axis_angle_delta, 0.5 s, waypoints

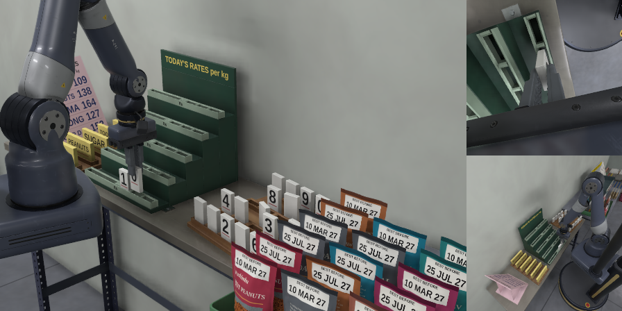R 303 116 92, 0 1 -100, -96 -28 -1, 11. Base. Camera -165 -1448 762, 40 84 -37, 90 -43 -2

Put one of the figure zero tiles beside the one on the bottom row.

position: 0.0 0.0 -1.3; rotation: 0.20 0.70 0.68 0.7; gripper: 0.0
base: 0.0 0.0 0.0
